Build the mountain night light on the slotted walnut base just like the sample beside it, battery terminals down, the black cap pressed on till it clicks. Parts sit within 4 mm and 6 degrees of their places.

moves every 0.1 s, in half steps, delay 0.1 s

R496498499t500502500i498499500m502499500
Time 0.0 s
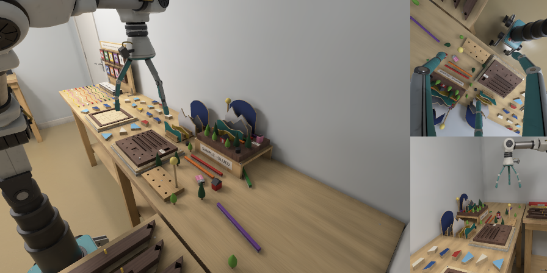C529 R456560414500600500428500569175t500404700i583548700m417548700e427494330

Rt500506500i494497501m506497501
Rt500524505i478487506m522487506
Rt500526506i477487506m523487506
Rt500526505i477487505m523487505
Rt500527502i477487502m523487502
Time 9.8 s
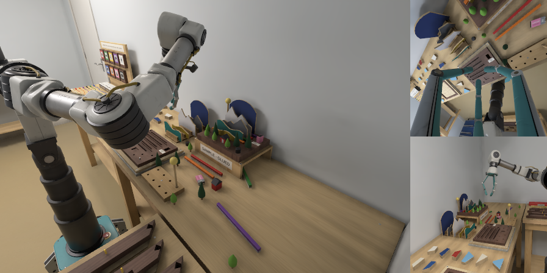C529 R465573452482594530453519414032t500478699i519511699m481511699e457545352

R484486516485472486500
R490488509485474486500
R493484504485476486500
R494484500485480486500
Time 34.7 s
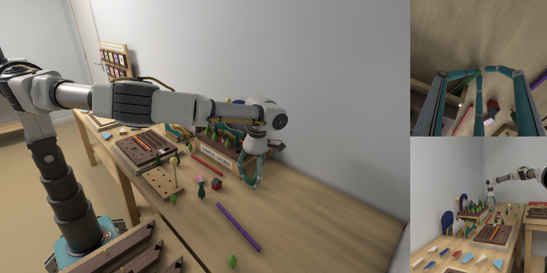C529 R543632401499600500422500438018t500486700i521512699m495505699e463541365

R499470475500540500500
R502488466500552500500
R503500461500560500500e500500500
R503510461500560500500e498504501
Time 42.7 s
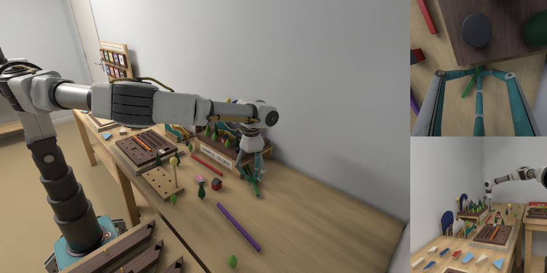C529 R548636409512599500599488503005t500486698i505505698m496505698e463541365

R559484440
R546470452
R523446474
R505410494t500516495i487487494m515485492
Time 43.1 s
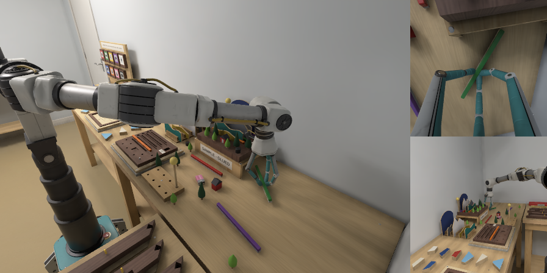C529 R557633400512599500599488502005t500486698i505504698m496504698e464543370

R495384497
R494360500
R492346502
R485340507498500501500t500517494i488488493m514485492
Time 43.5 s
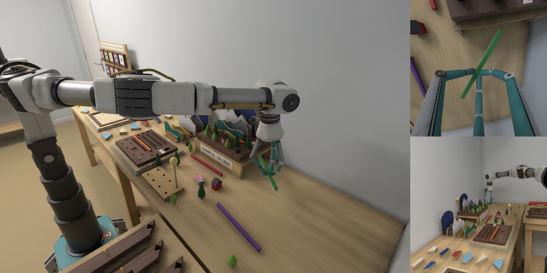C529 R558617399513599500599487502005t500485699i505503698m496503698e464536368

R473346515498498501500e497438509
R439378534497492503500
R404418553497486503500
R377470568497482503500i489487494m513485492
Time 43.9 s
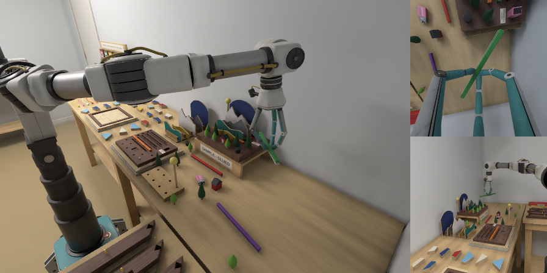C529 R555591401512599500599488504005t500485699i505503698m496503698e462526367

R365506576497480505500
R363528579497480505500
R362536581498480507500
R361536579500480506500e487516471
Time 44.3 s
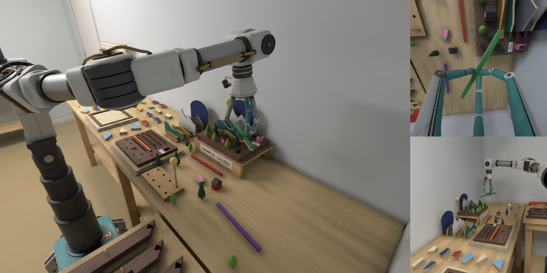C529 R534589413511599499598489515005t500484699i505503698m496503698e457526356

R361536579500478506500e493512483
R361536579500478506500i490488494m512484492e494508487
R362538581500478506500e499504498
R362536581500478506500e504502507
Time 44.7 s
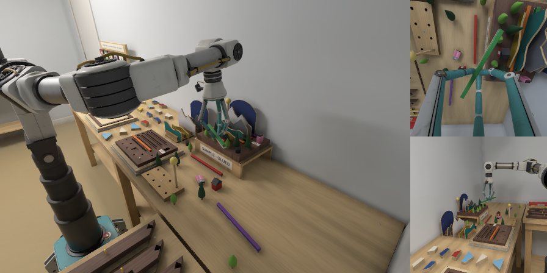C529 R511596426509600499596492527005t500484699i505503698m496503698e456528352

R362536581499480504500
R361534579499480504500t500518493i491488494m511484492
R363536579499480504500
R363534579500478506500i492488495
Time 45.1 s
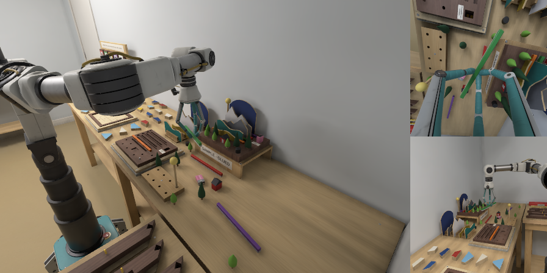C529 R488603440507600499592494539005t500484699i505502698m496502698e457528355

R363536579500478506500e525488559
R364536581500478506500e527486567
R364536581500480506500e528484583
R361536579500480506500e529492592
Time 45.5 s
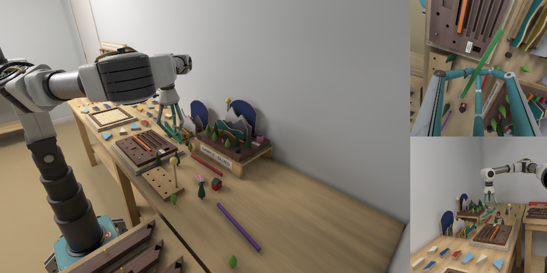C529 R465609453504600499586497550005t500484699i505502698m496502698e462526366

R363536577499480504500i493488495m510485493e527492605
R372532572501480504500e522496602
R386532565501482504500e516496598
R416534547501486504500
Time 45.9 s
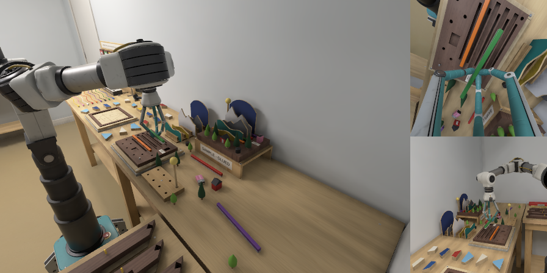C529 R442616466502600499580499560005t500484699i505502698m496502698e466523385

R446538529
R473530513t500519493i494488495
hold
hold
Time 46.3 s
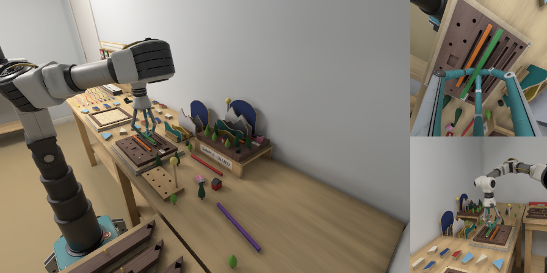C529 R431622472501600499576500565005t500484699i505502698m496502698e468524397

R498498501
hold
hold
hold
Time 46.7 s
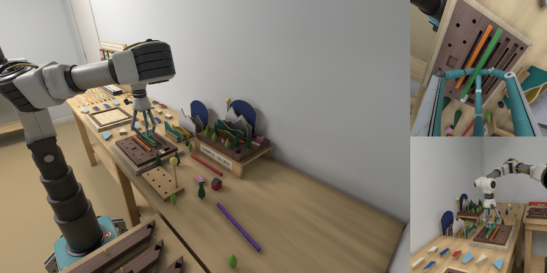C529 R431623472500600499576500565005t500484699i505502698m496502698e468525397

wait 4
R498498501
R498500501
hold
hold
hold
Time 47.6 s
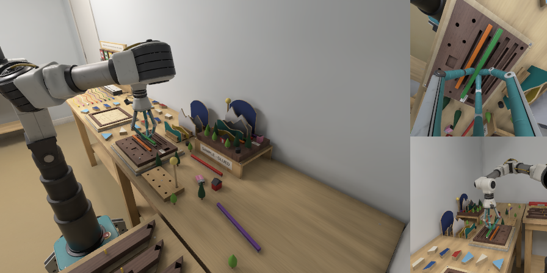C529 R431623472500600499576500565005t500484699i505502698m496502698e468525397

hold
R499500503500502500500
R501502504
R503498503497504497500
R501494504494502494500
R499496503
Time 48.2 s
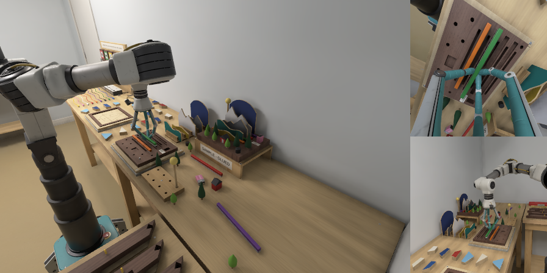C529 R432623473501600498577500564005t500484699i505502698m496502698e468525398

R499504503t499520493i494488496
R497510499
R497510499
R497508499
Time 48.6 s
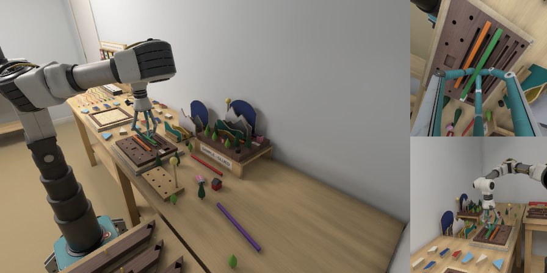C529 R432624473503600496577500564005t500484699i506502698m496502698e468525400

R496506501
R496506499
R493506498
R492506500501500502500
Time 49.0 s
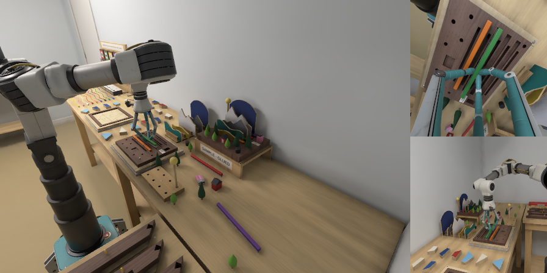C529 R432626473503600496577500564005t500484699i506502698m496502698e468525401

R491506505503500503500
R495506506506500505500
R499508503508500506500
R499508498508500506500
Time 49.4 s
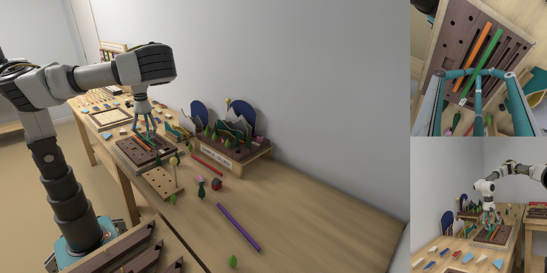C529 R431627473501600498577500564005t500484699i505502698m496502698e468527400

R499508496506500506500
R499506498
R499506498503500501500
R498498501500500500500
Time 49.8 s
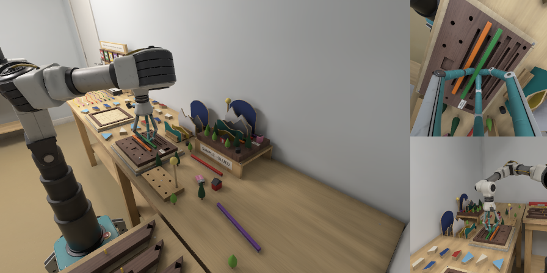C529 R431628473498600502577501564005t500483699i506502698m496502698e468529396

hold
hold
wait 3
R497488499
R497480499
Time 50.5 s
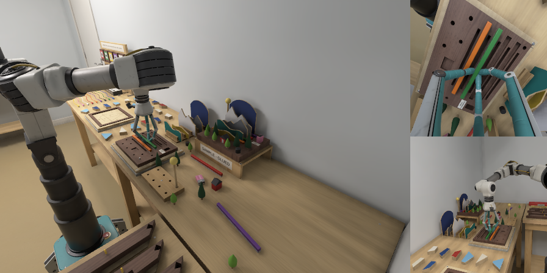C529 R431628473498600502577501564005t500483699i506502698m496502698e468529396

R497478499
hold
hold
hold
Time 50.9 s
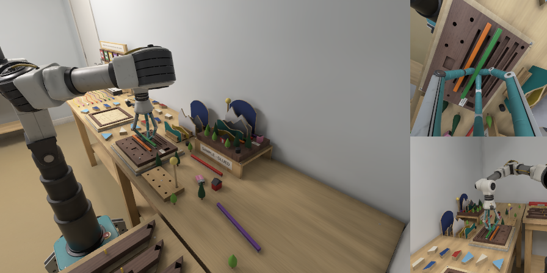C529 R431625473498600502577501564005t500484699i506502698m496502698e468528395

hold
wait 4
R496498501497500497500
R499496503492502494500
R499496504491504490500
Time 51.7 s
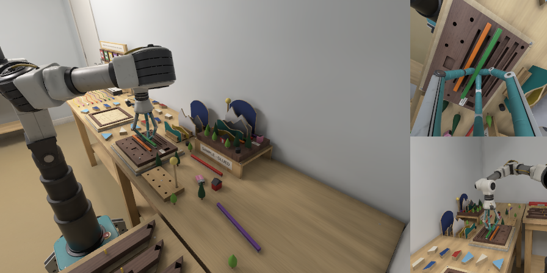C529 R431625473498600501577501564005t500484699i506502698m496502698e468528395

R499498504
R496502501
R493504498
R491506499501500502500
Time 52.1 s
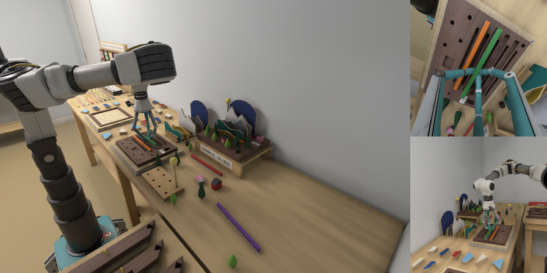C529 R432625473502600497578500562005t500484699i506502698m496502698e468526400

R492506502
R493506504504500505500t499521493m509486494
R497506503506500505500
R498508501508500506500
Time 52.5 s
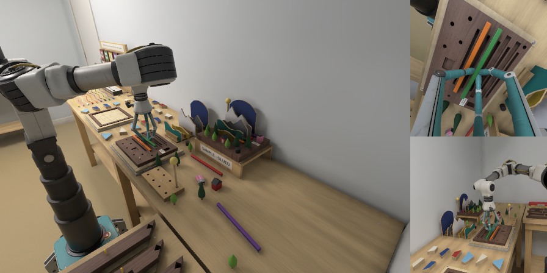C529 R431627473500600498578501562005t500484699i505502698m496502698e468527400

R499508498508500506500
R499506498508500504500
R496498501500500500500
R498498501500500500500
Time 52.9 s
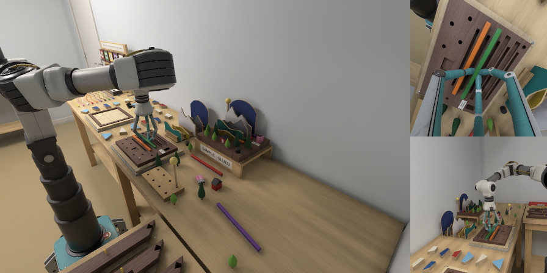C529 R431628473497600503578500562005t500484699i506502698m496502698e468529395

hold
hold
hold
hold
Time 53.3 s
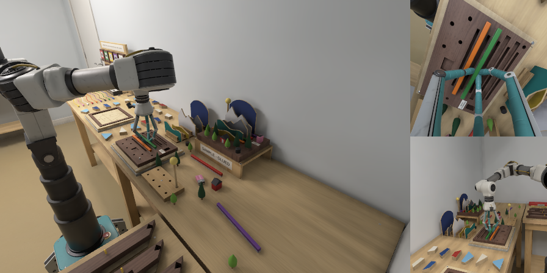C529 R431628473497600502578501562005t500484699i506502698m496502698e468529395

Rt499519494i494491497m509489495
R498498501502500499500t500509498i498495499m504494498
Rt500499500i501500500m499500500
Rt500499500i501500500m499500500
Rt500499500i502501500m498501500
Rt500499500i502501500m498501500
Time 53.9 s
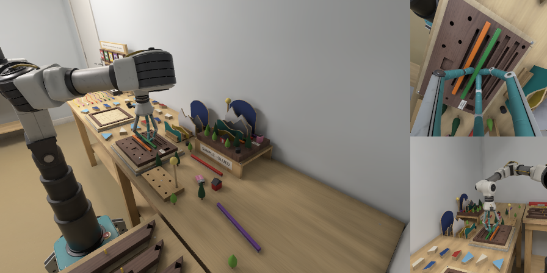C529 R431628473497600503578500562008t500481699i507503698m495503698e468529394

Rt500498500i502501500m497501500
Rt500498499m497501500
Rm497501500
hold
